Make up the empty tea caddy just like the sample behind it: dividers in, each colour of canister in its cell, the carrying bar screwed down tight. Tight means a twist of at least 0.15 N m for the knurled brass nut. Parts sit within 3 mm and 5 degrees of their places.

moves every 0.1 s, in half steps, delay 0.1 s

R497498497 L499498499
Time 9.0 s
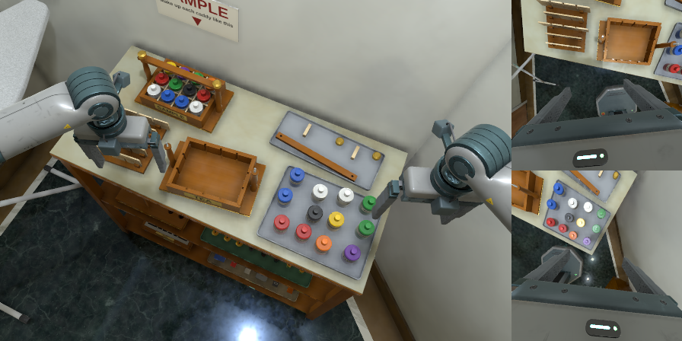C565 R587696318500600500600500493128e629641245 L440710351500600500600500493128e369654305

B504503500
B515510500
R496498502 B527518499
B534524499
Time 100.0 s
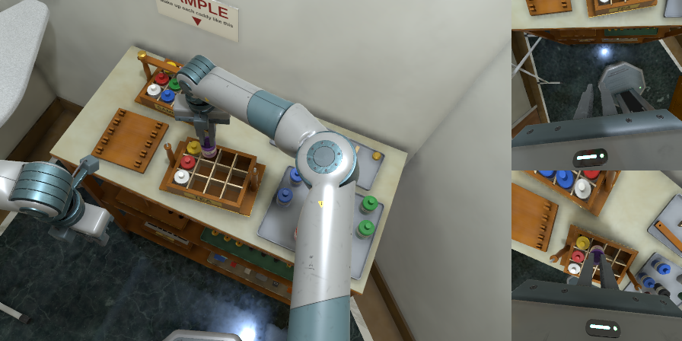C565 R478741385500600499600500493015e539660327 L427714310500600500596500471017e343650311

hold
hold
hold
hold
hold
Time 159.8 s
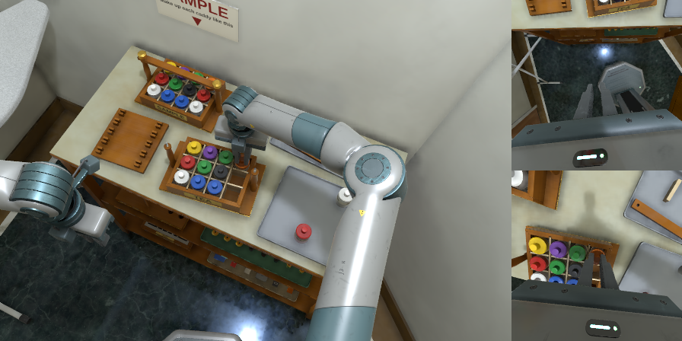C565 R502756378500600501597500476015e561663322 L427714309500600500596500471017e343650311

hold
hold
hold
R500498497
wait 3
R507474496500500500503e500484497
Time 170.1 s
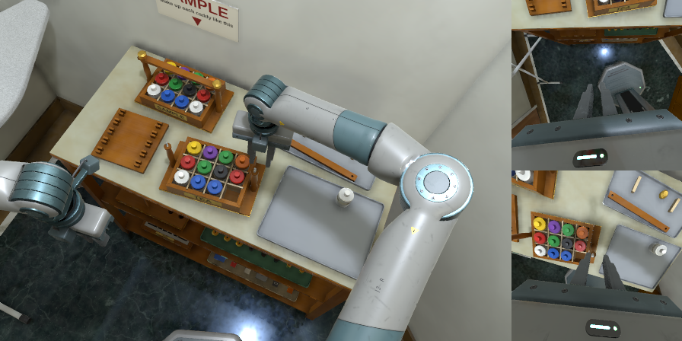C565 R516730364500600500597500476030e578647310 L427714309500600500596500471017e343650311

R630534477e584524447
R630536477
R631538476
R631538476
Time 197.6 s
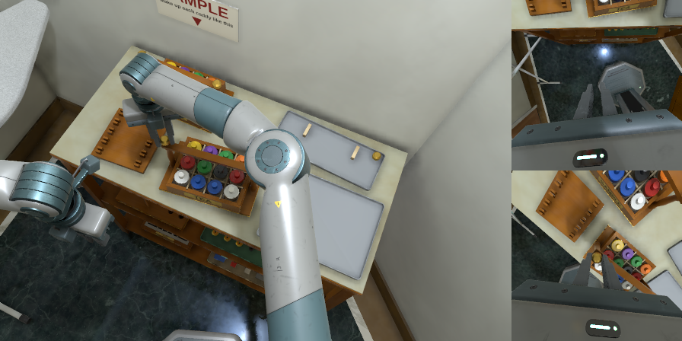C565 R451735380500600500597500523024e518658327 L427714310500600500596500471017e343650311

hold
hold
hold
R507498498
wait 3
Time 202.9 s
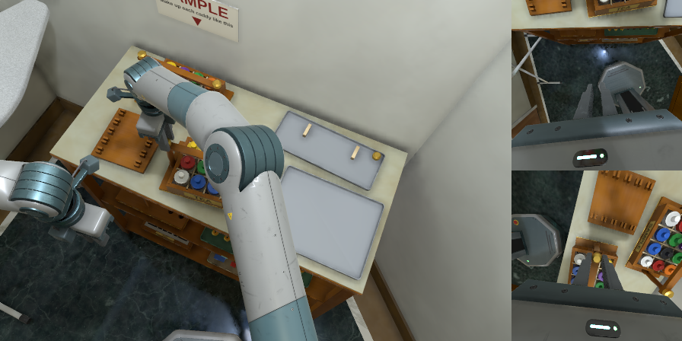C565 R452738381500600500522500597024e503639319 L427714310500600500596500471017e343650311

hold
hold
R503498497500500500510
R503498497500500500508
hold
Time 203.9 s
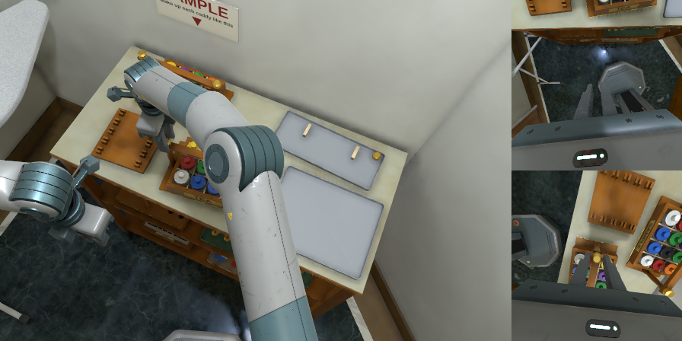C565 R452738381500600500523500597032e503639319 L427714310500600500596500471017e343650311

R500498497500404500500e559570537
R503498500500380500500
R504498501501372501500
R501496499501368501500
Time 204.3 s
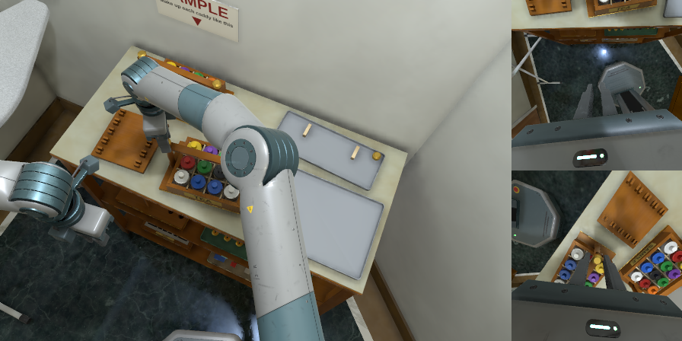C565 R452738381500600500478500597032e510647323 L427714310500600500596500471017e343650311

R501498496500368500500
R501498496500368500500
R503500497500368500500
R503498500500368500500
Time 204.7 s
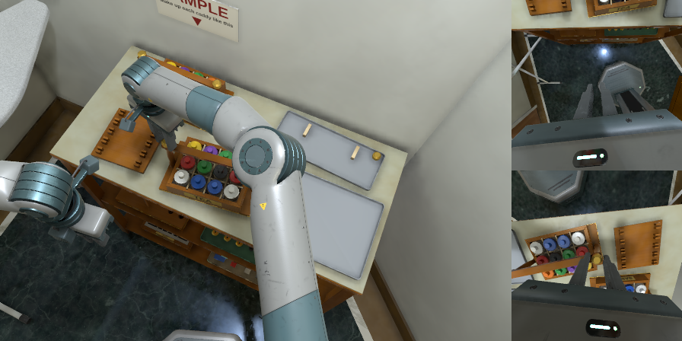C565 R452738381500600500415500553032e514652325 L427714309500600500596500471017e343650311

R503498497500368500500
R501498496500368500500
R501498496500368500500
R500498497500368500500
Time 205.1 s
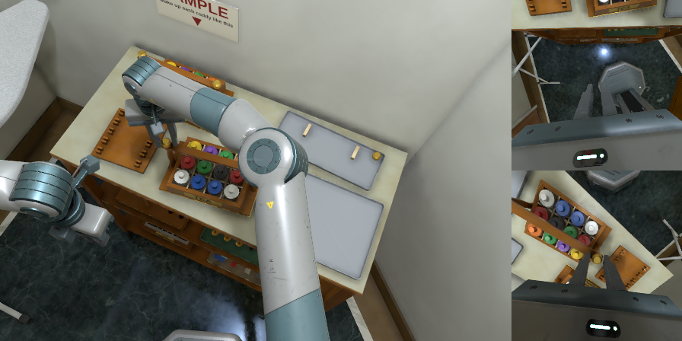C565 R452738381500600500402500478032e516655326 L427714310500600500596500471017e343650311

R501498499500368500500
R503498500500368500500
R503498497500368500500
R503498497500368500500
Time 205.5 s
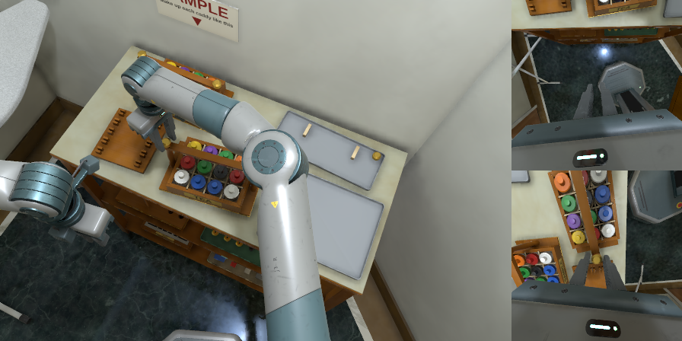C565 R452738381500600500447500416032e517659327 L427714310500600500596500471017e343650311

R503498497500368500500e497514503
R501498496500368500500
R503498497500368500500
R503498497500368500500
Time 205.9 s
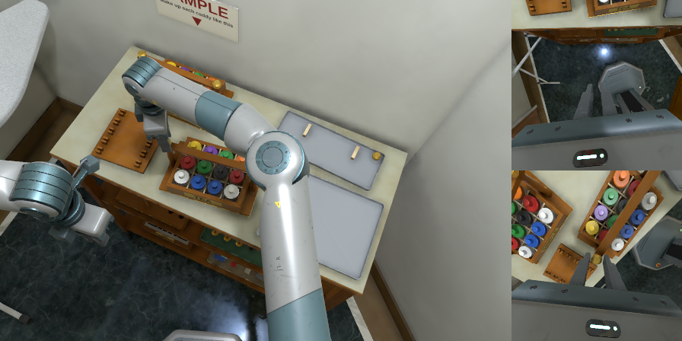C565 R452738381500600500522500402032e518661327 L427714310500600500596500471017e343650311

R503498497500368500500
R501498499500368500500
R500498497500384500500
R500498497499424499500
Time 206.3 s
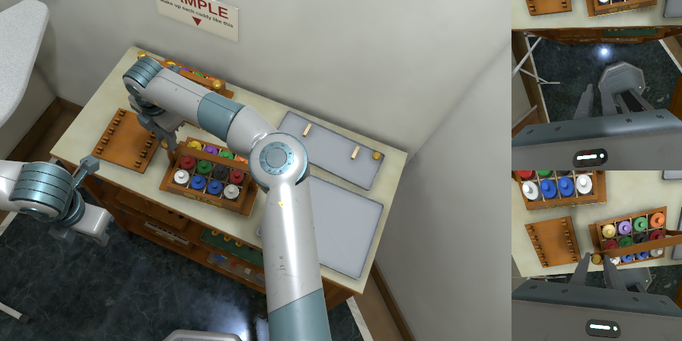C565 R452738381500600500584500446032e519664328 L427714310500600500596500471017e343650311

hold
hold
R503498497
hold
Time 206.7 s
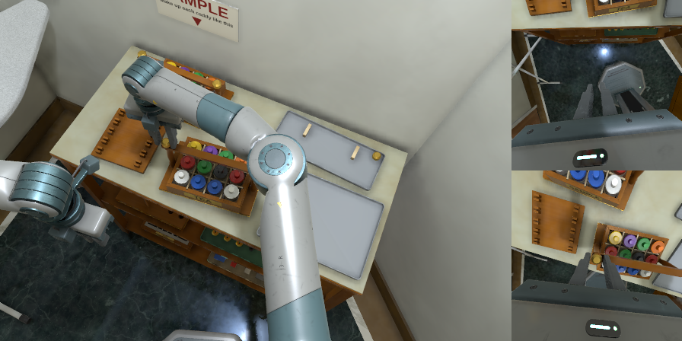C565 R452738381500600500597500477032e518665328 L427714310500600500596500471017e343650311

R503498497501500501468
hold
hold
hold
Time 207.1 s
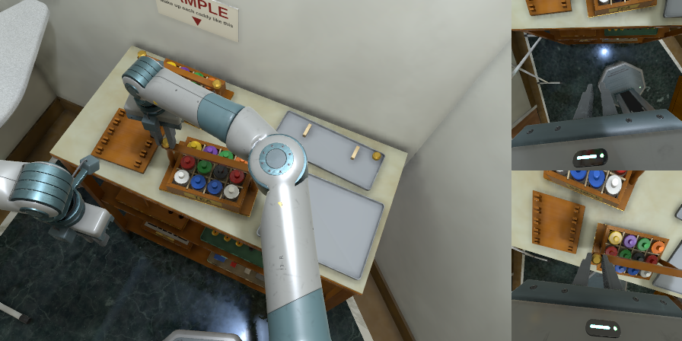C565 R452738381500600500597500477024e519665328 L427714310500600500596500471017e343650311

R503496497500502500500
R503496497500534500500
R503496497500576500500
R503496497500610500500
R503496497500624500500e489488497
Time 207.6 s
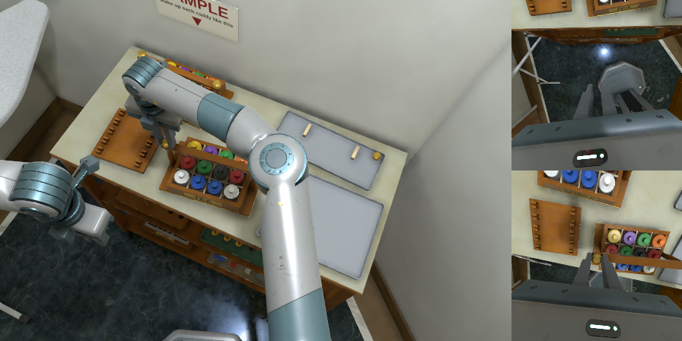C565 R452738381500600500588500453024e519664328 L427714310500600500596500471017e343650311

R503496497500628500500
R503496497500628500500
R503496497500628500500
R503496497500628500500
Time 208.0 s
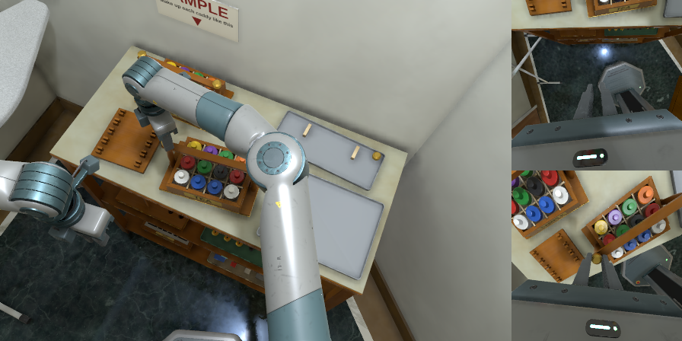C565 R452738381500600500541500409024e518662328 L427714309500600500596500471017e343650311

R503496497500630500500
R503496497500630500500
R503496497500630500500
R503498497500628500500e487484496
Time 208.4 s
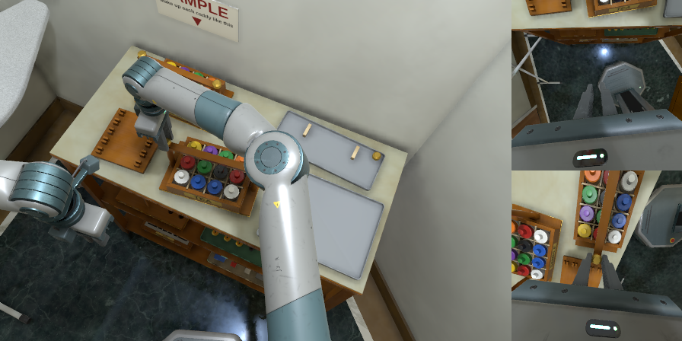C565 R452738381500600500466500406024e518660327 L427714310500600500596500471017e343650311

R503496497500628500500
R503496497500628500500
R503496497500630500500
R503496497500630500500
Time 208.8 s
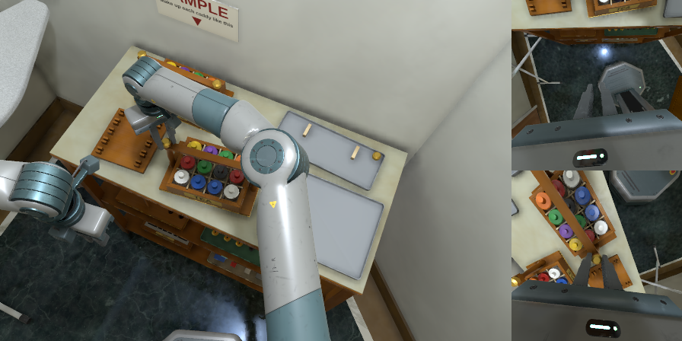C565 R452738381500600500411500455024e516657326 L427714309500600500596500471017e343650311

R503496497500630500500
R503496497500630500500
R503496497500628500500
R503496497500628500500
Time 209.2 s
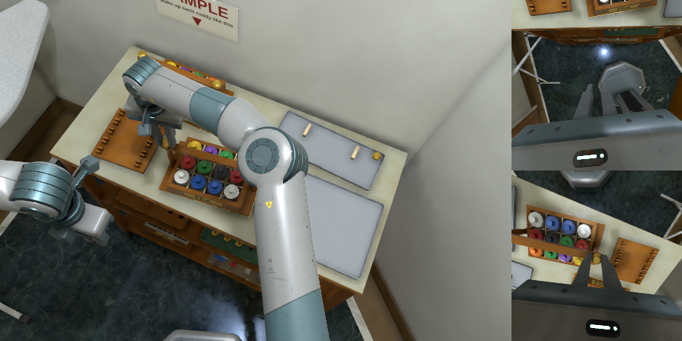C565 R452738381500600500405500530024e515654326 L427714310500600500596500471017e343650311

R503496497500628500500
R503496497500630500500e477482492
R503496497500630500500
R503496497500630500500
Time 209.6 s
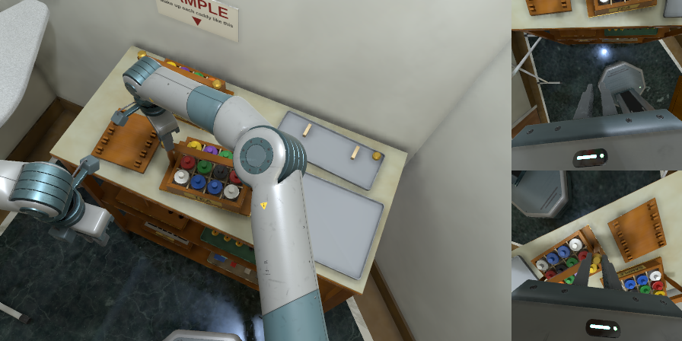C565 R452738381500600500452500588024e514650325 L427714310500600500596500471017e343650311

R503496497500628500500
R503496497499626499500
R503496497499594499500
R503496497500554500500
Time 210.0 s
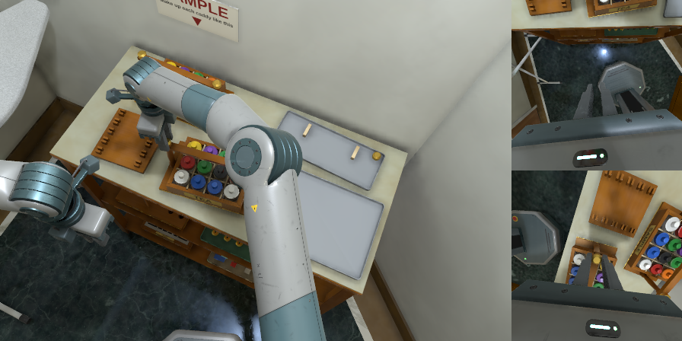C565 R452738381499600500526500597024e511646323 L427714310500600500596500471017e343650311

hold
hold
hold
hold
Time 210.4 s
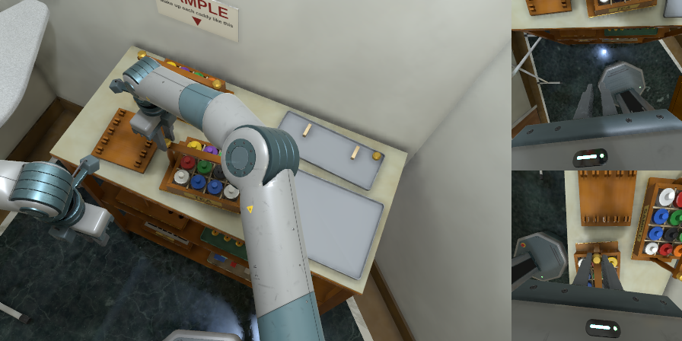C565 R452738381500600500548500588024e510645322 L427714310500600500596500471017e343650311

R503496497500500500510
R503496497500500500508
hold
hold
R501500499501484499500
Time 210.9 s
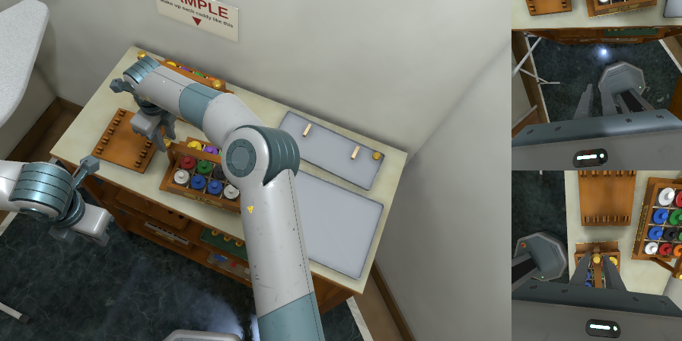C565 R452738381500600500548500588032e510645322 L427714309500600500596500471017e343650311

R503500497501444499500
R503498497500404500500
R503498497500378500500
R503498497500370500500
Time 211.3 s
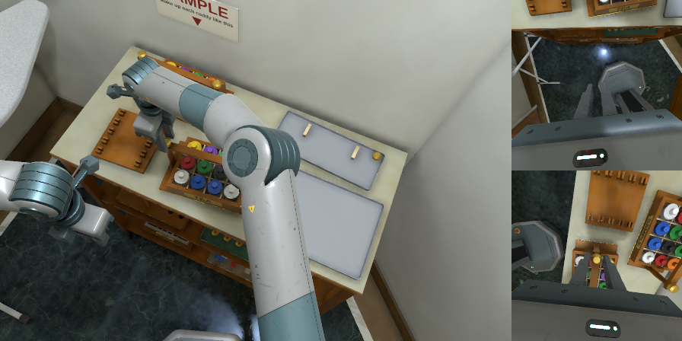C565 R452738381500600500523500597032e510647323 L427714309500600500596500471017e343650311

R503498497500368500500
R501498496500368500500
R500498497500368500500
R501498499500368500500
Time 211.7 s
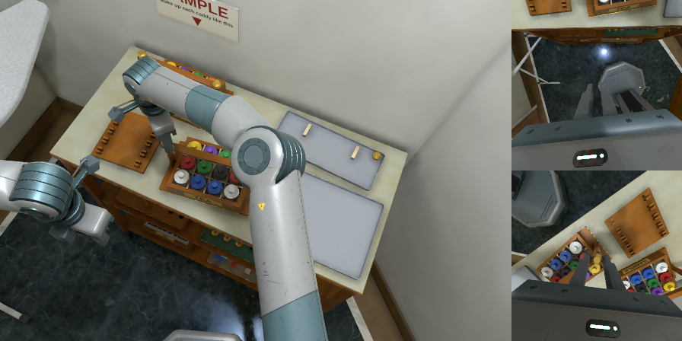C565 R452738381500600500448500586032e513651325 L427714310500600500596500471017e343650311

R501498499500368500500
R504498498500368500500e503520506
R503498497500368500500
R503496497501368501500
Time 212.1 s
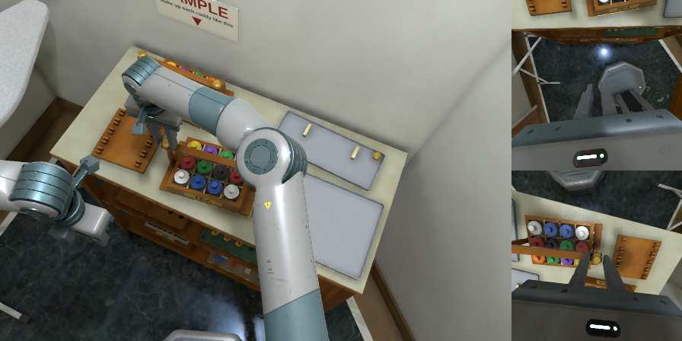C565 R452738381500600500403500524032e515655326 L427714310500600500596500471017e343650311

R501498496500368500500
R500498497500368500500
R501500499500368500500
R501498499500368500500
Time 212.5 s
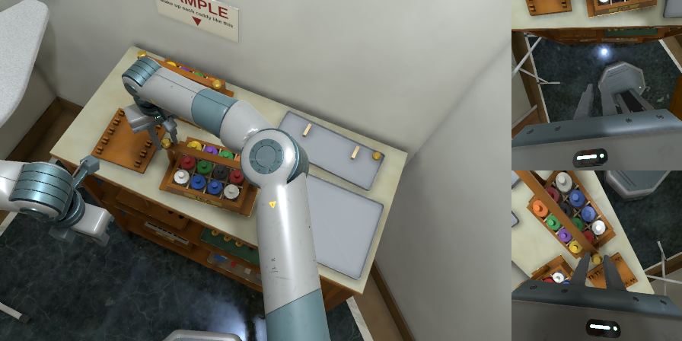C565 R452738381500600500414500448032e516657327 L427714309500600500596500471017e343650311

R503498497500368500500
R503498497500368500500
R503498497500368500500
R503498497500368500500
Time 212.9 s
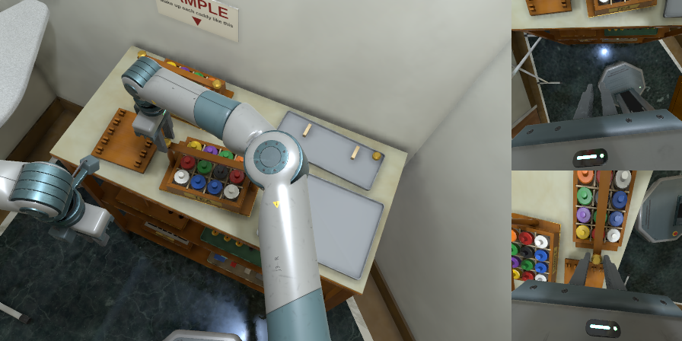C565 R452738381500600500476500403032e518660327 L427714310500600500596500471017e343650311

R503498497500368500500
R501498496500368500500
R501498499500368500500e493512502
R500498497500368500500
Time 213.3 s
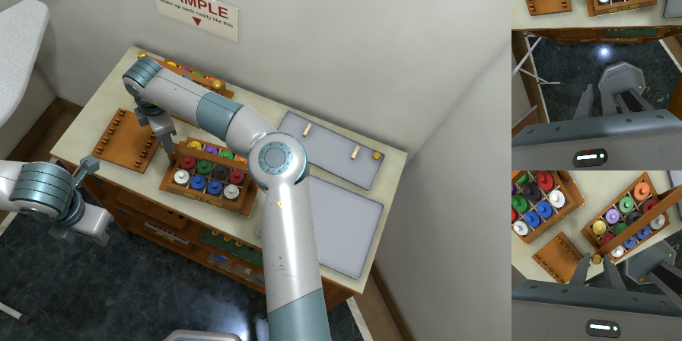C565 R452738381500600500551500414032e519663328 L427714310500600500596500471017e343650311

R501498499500368500500
R501498496500368500500
R503498497500368500500
R503498497500384500500
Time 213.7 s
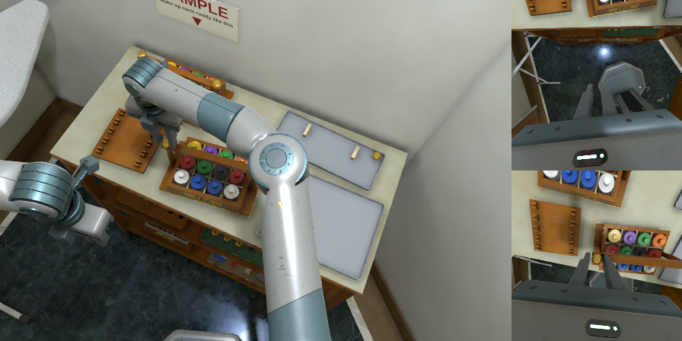C565 R452738381500600500597500476032e519665328 L427714309500600500596500471017e343650311

R503498497500424500500
hold
hold
hold
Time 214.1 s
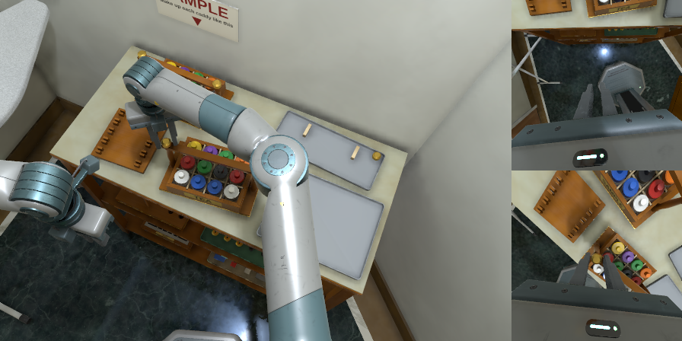C565 R452738381500600500596500527032e519666328 L427714310500600500596500471017e343650311

hold
R501498499500500500468
hold
hold
hold
